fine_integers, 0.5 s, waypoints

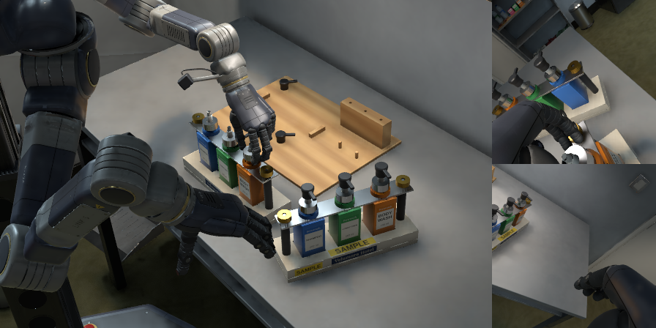R 270 -521 384, 0 0 -100, 98 20 0, 96, tips 15 -12 123, 21 106 124, 4 106 125, -13 107 122, -28 104 102. L 396 -19 160, -1 0 -100, -41 91 1, 41, tips 15 -19 125, 24 -74 125, 6 -75 125, -10 -40 64, -21 -39 58. Base. Camera 212 -1287 1160, 10 77 -63, 98 -19 -7
27045,-52121,38411,-19875,-24271,-38,9600,1495,-1205,12306,2111,10565,12424,395,10633,12532,-1254,10668,12163,-2815,10436,10223,39617,-1934,16037,6494,-30684,-71,4069,1491,-1895,12461,2411,-7449,12543,604,-7479,12549,-986,-3963,6449,-2124,-3863,5824,0,0,0

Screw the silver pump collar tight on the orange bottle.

27059,-52149,38398,-19879,-24277,-24,9600,1492,-1200,12307,2112,10562,12425,393,10631,12533,-1256,10666,12164,-2815,10434,10224,39809,-1963,16118,20454,-23790,4,2956,1490,-2496,12461,2410,-6950,12543,604,-6980,12549,-982,-4055,6618,-2112,-3838,5850,-10,4,1
